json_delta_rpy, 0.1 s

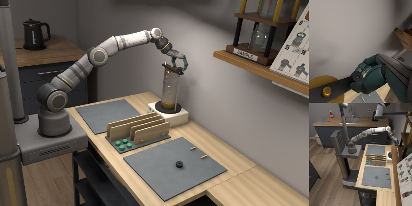R 693 -73 1172, 27 -4 -96, 53 -83 18, 25, tips 12 18 104, 20 57 105, 5 56 105. Base. Camera -255 -1155 1663, 54 72 -44, 82 -56 8

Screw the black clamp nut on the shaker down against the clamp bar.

{"arm": {"position": {"x": 0.1, "y": -0.4, "z": -0.1}, "grip": 0.13}}
